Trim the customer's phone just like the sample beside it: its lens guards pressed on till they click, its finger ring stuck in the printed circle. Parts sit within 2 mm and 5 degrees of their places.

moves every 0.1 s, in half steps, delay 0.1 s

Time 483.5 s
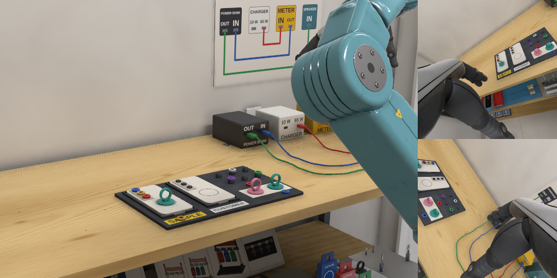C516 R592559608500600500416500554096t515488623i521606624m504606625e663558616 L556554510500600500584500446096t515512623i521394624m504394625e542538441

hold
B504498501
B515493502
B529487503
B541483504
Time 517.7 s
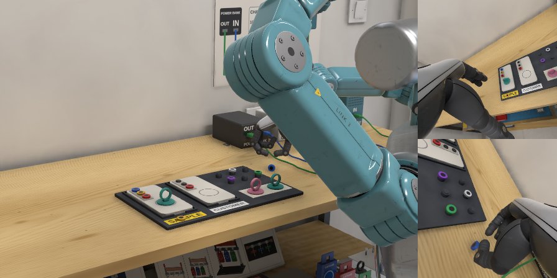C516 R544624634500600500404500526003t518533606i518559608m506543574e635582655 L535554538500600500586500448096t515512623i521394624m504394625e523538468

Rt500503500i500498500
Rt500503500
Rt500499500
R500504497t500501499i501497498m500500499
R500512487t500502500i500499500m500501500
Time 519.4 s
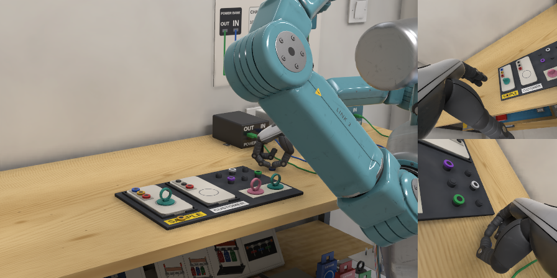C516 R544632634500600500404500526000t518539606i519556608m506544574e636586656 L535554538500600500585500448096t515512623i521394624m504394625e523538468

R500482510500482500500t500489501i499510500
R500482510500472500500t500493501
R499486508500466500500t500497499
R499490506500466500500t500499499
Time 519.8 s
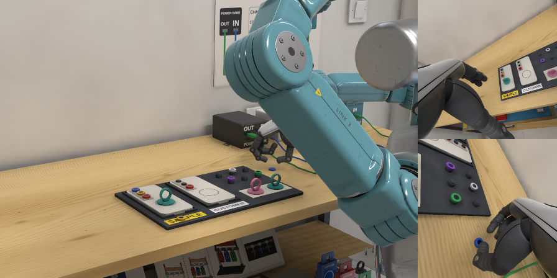C516 R545629636500600500401500513012t518528607i518566608m506544574e638586656 L535554538500600500585500448096t515512623i521394624m504394625e523538468

R498494501500474500500
hold
hold
R500500500500500500500
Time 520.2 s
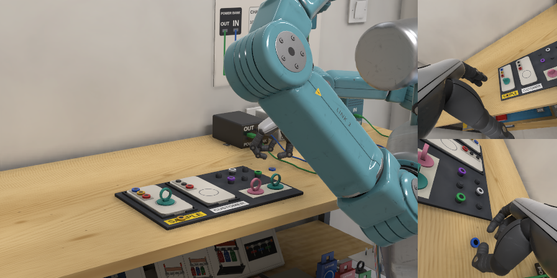C516 R545627637500600500400500495013t518527606i518567608m506544574e639586656 L535554538500600500585500448096t515512623i521394624m504394625e523538468

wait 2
R500514497500488500500
R501526494500478500500
R500530497500484500500e500502500
R500526497
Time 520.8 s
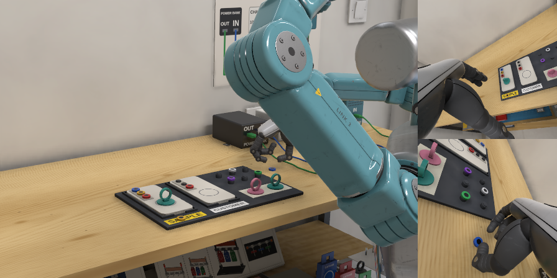C516 R545630636500600500401500487013t518527606i518567608m506544574e639587656 L535554538500600500585500448096t515512623i521394624m504394625e523538468

R500516500
R500512500t500502500i500497500
R500508500t500505500i500495500
hold
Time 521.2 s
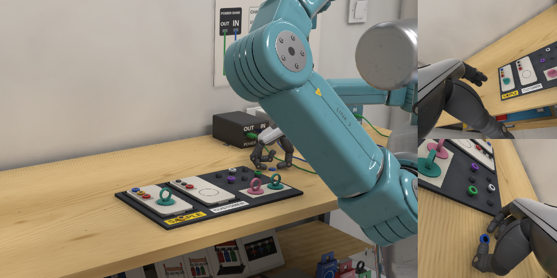C516 R545634636500600500401500485012t518528606i518566608m506544574e639588656 L535554538500600500585500448096t515512623i521394624m504394625e523538468

R500502500i500495500
Rt500502500i501495500
Rt500498500i500500501
Rt500499499i500499499m500500499
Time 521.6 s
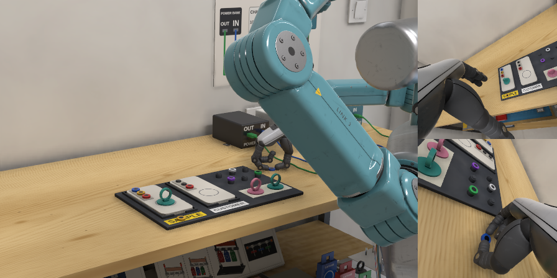C516 R545634636500600500401500485005t518532606i518561608m506544574e639588656 L535554538500600500585500448096t515512623i521394624m504394625e523538468

Rt500501499i500498499m500500497
Ri500498499
Rt500503499i500497499m500500497
R500498500m500500497
R500492500m500500497
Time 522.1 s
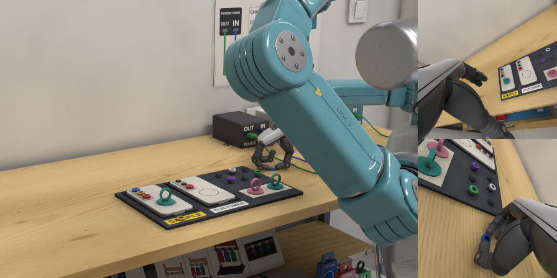C516 R545634636500600500401500485005t518532606i518560607m506544571e639588656 L535554538500600500585500448096t515512623i521394624m504394625e523538468

R500480500500496500500i501496499m500500497
R496468498500492500500t500504498i501494498m500500497
R477456485500490500500
R453452471500488500500t500505498i501493497m500500497
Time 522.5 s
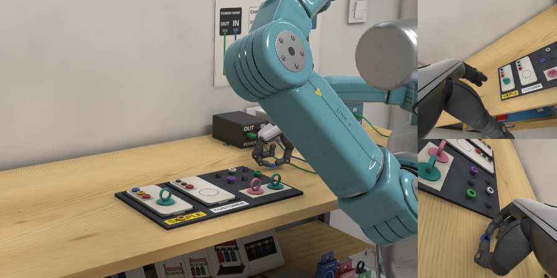C516 R544631636500600500402500482005t518532606i518560608m506544567e638587656 L535554538500600500585500448096t515512623i521394624m504394625e523538468

R430468456500486500500
R415488448500486500500
R409500443500486500500m500501498e400484479
R408500441501486502500
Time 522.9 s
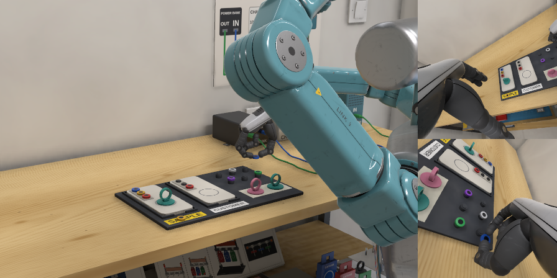C516 R531624627500600500404500473005t517532607i518560608m506544564e623583654 L535554538500600500585500448096t515512623i521394624m504394625e523538468

R408500441501486502500
R408500441500486500500
R408500441498486501500
R408500441500488503500e410504442
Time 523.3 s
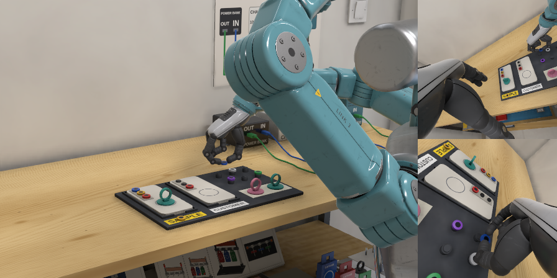C516 R511624615501600500407501463005t517532607i518560608m506545563e601582647 L535554538500600500585500448096t515512623i521394624m504394625e523538468

R410502444501488502500e413502432
R420500450501486502500e420504428
R441500463500488503500
R461500478500492503500
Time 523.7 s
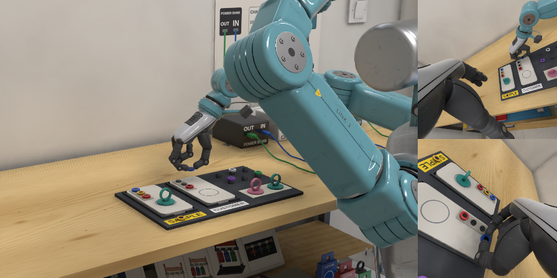C516 R493624603501600500411501454005t517532607i518560608m506545563e582583632 L535554538500600500585500448096t515512623i521394624m504394625e523538468

R482502491
R495502497
R500500500
hold
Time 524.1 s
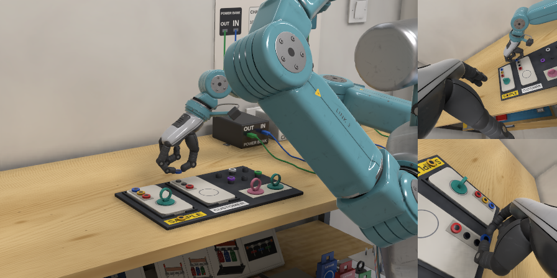C516 R487624600500600500413500450005t517532607i518560608m506545563e577584627 L535554538500600500585500448096t515512623i521394624m504394625e523538468

R500500500
R502508499
R503516497
R502520499
R500518500
